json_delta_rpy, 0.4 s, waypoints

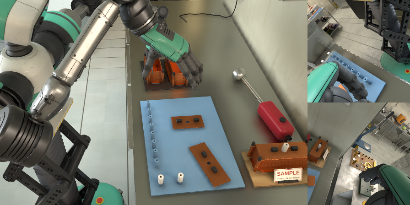R 479 -131 578, 0 0 -100, 100 0 0, 96, tips 15 -12 123, 21 106 124, 4 106 125, -13 107 122, -28 104 102. L 328 456 201, 0 0 -100, 16 99 0, 3, tips 15 -36 124, 23 -52 125, 6 -56 125, -10 -43 56, -22 -42 51. Base. Camera 533 -667 990, -12 72 -68, 98 18 1

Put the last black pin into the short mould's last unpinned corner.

{"right": {"position": {"x": 0.3, "y": -0.3, "z": -0.1}}, "left": {"position": {"x": -22.0, "y": 96.3, "z": -20.3}, "rotation": {"roll": 0.3, "pitch": 0.3, "yaw": -2.4}, "grip": 0.00, "thumb": {"thumb_x": 0.9, "thumb_y": -13.0, "thumb_z": -4.1}, "index": {"index_x": -1.3, "index_y": 5.7, "index_z": -2.4}, "middle": {"middle_x": -0.4, "middle_y": 8.2, "middle_z": -4.0}, "ring": {"ring_x": -0.1, "ring_y": 0.6, "ring_z": 0.1}, "little": {"little_x": 0.3, "little_y": 0.0, "little_z": 0.0}}, "base": {"forward": 0.0, "left": -0.1, "turn_left": 0.0}}
